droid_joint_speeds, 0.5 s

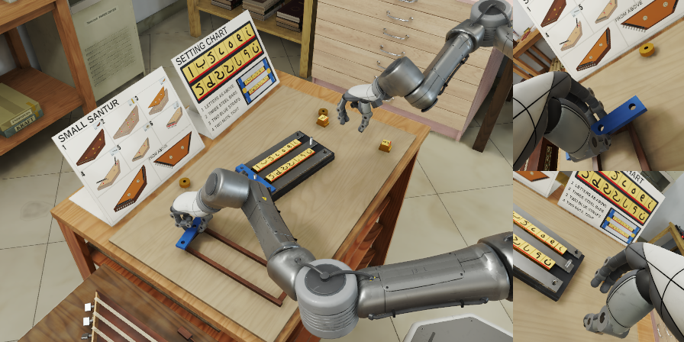R joints 81 57 -83 126 49 -85 104, 626 -140 964, 0 0 -100, 98 -21 0, 40, tips 14 23 134, 26 79 136, 7 79 135, -11 43 71. L joints 63 58 -69 83 52 -56 59, 803 364 884, 1 0 -100, -99 -16 -1, 20, tips 16 -34 133, 26 -71 135, 6 -71 135, -11 -43 66. Torso joints 676. Base. Camera 222 919 1843, 41 -59 -70, -82 -57 0

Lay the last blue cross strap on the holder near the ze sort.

[0.00, 0.00, 0.00, 0.00, 0.00, 0.00, 0.00, 0.61, 0.000, 0.000, 0.000, 0.000, 0.000, 0.000, 0.000, 0.000, 0.000, 0.000, 0.000, 0.000, 0.12, -0.06, 0.03, 0.23, 0.33, 0.13, -0.68, 0.95, 0.000, 0.000, 0.000, 0.000, 0.000, 0.000, 0.000, 0.000, 0.000, 0.000, -0.004, -0.008, 0.000, 0.000, 0.000, 0.000]
